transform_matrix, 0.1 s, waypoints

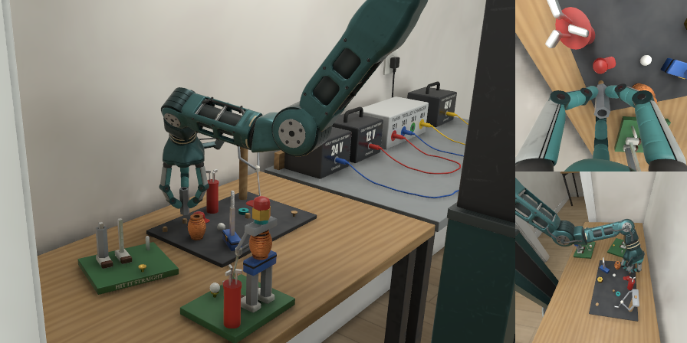R 563 45 65, 0 -1 -100, -71 71 0, 14, tips 0 -14 152, 14 8 151, -14 8 152. Camera -384 936 606, 60 -72 -34, -77 -64 2
matrix: -0.707 -0.708 -0.001 0.563 -0.707 0.707 -0.006 0.045 0.005 -0.003 -1.000 0.065; gripper: 0.014; thumb: 0.000 -0.014 0.152; index: 0.014 0.008 0.151; middle: -0.014 0.008 0.152

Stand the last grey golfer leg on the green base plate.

matrix: -0.707 -0.707 0.000 0.563 -0.707 0.707 0.003 0.045 -0.002 0.002 -1.000 0.066; gripper: 0.001; thumb: 0.000 -0.006 0.148; index: 0.005 0.003 0.147; middle: -0.004 0.003 0.147
